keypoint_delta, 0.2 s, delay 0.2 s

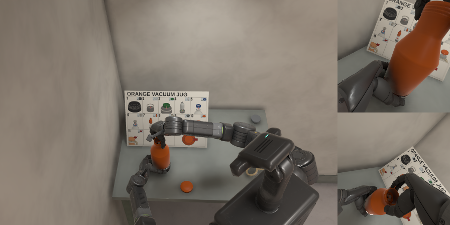R -91 1213 914, -2 100 -2, -54 0 84, 49, tips 17 10 125, 24 74 125, 6 74 125, -10 43 56, -22 42 51. L -98 1395 904, 71 59 39, 48 0 -88, 85, tips 16 2 125, 24 -99 126, 7 -98 126, -10 -43 56, -22 -42 51. Base. Camera 1418, -3 74 67, 100 4 0

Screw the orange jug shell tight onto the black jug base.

R498499499543499543468500454t499501500i500507500m500508500r500496506l501498508 L501500501493500512507500486t502470500i499513502m500517499r500500500l500500500 B500500500
